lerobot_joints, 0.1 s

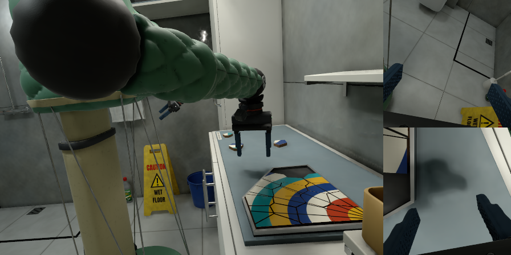R joints 54 53 -83 124 -120 83 -9, 557 -195 71, 0 1 -100, -99 17 0, 74. L joints 7 97 -72 141 91 -77 63, 65 433 122, -82 -14 -55, -29 94 20, 110. Torso joints 859. Camera 515 -877 305, -20 96 -20, 98 18 -11
{"right_j1.pos": 54.2, "right_j2.pos": 53.4, "right_j3.pos": -83.0, "right_j4.pos": 123.9, "right_j5.pos": -120.1, "right_j6.pos": 82.9, "right_j7.pos": -9.4, "right_grip.pos": 67, "left_j1.pos": 7.2, "left_j2.pos": 96.8, "left_j3.pos": -71.7, "left_j4.pos": 141.0, "left_j5.pos": 91.2, "left_j6.pos": -76.8, "left_j7.pos": 63.1, "left_grip.pos": 100, "t1.pos": 858.6}

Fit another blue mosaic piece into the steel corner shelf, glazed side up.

{"right_j1.pos": 55.0, "right_j2.pos": 46.9, "right_j3.pos": -85.0, "right_j4.pos": 124.3, "right_j5.pos": -121.5, "right_j6.pos": 85.6, "right_j7.pos": -14.4, "right_grip.pos": 67, "left_j1.pos": 7.2, "left_j2.pos": 96.9, "left_j3.pos": -71.8, "left_j4.pos": 141.1, "left_j5.pos": 91.1, "left_j6.pos": -76.7, "left_j7.pos": 63.2, "left_grip.pos": 100, "t1.pos": 858.6}
